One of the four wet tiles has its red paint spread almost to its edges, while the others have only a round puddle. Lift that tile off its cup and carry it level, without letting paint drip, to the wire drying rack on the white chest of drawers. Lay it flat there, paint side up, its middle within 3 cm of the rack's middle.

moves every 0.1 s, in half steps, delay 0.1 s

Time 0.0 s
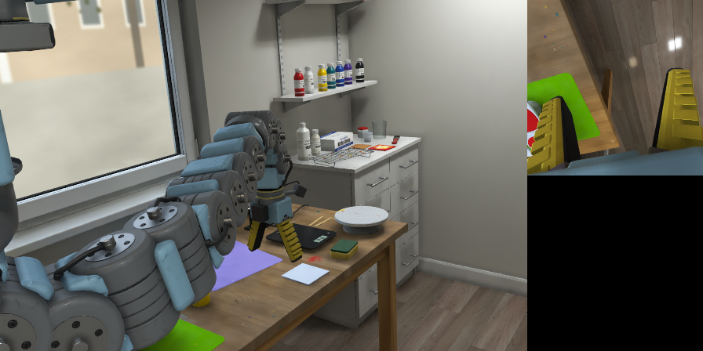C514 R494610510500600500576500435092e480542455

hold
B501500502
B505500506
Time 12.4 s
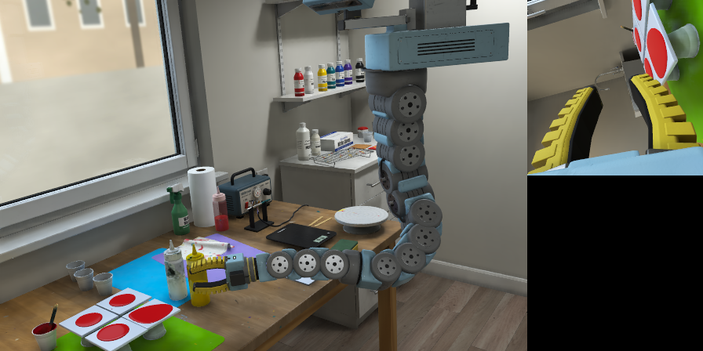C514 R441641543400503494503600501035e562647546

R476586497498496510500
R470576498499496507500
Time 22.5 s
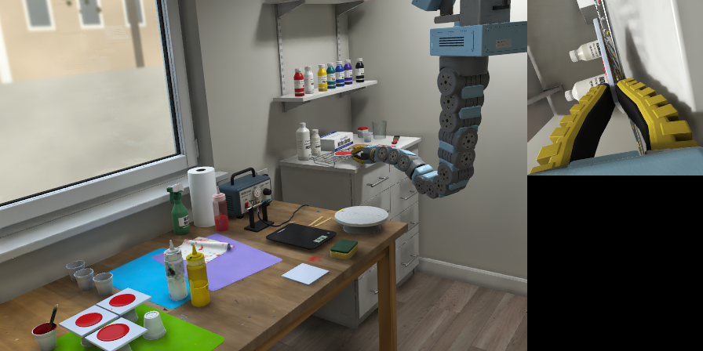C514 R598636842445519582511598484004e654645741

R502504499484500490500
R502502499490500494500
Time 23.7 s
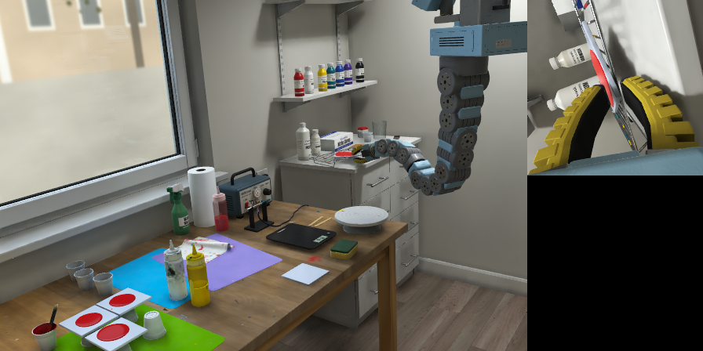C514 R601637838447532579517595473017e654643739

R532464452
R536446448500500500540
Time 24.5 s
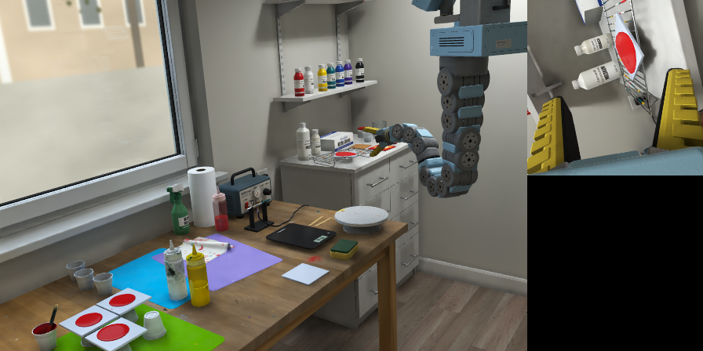C514 R612616821447532579518595473092e658637733

hold
hold
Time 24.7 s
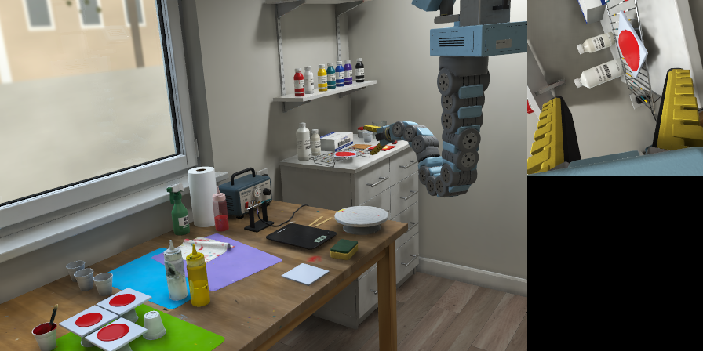C514 R612615821447532578518595473092e658637733

hold
hold
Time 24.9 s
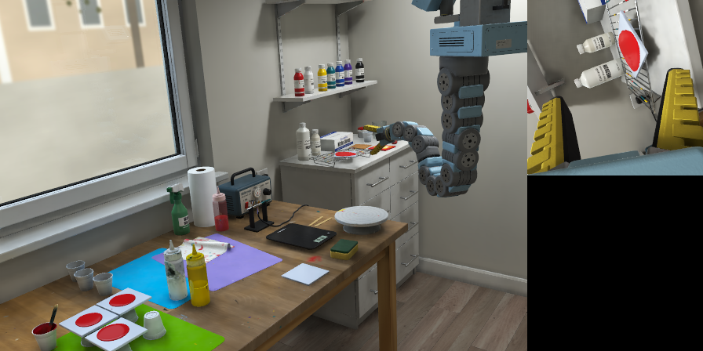C514 R612615821447532578518595473092e658637733

hold
hold
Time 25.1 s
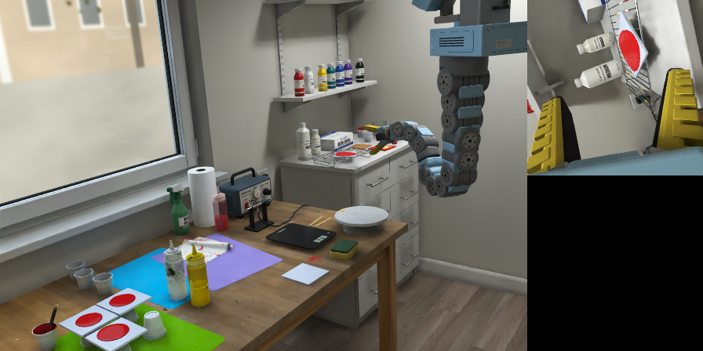C514 R612615821447532578518595473092e658637733

hold
hold
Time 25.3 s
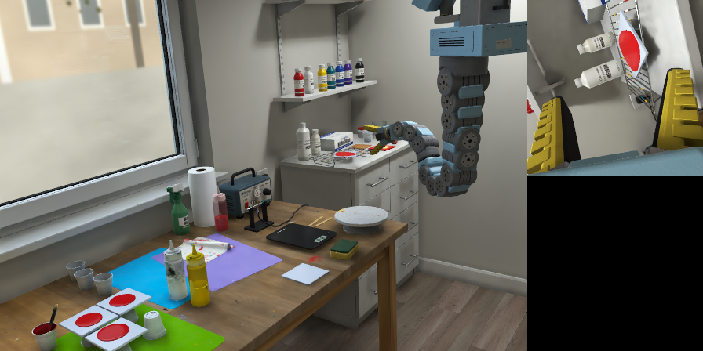C514 R612615821447532578518595473092e658637733

done
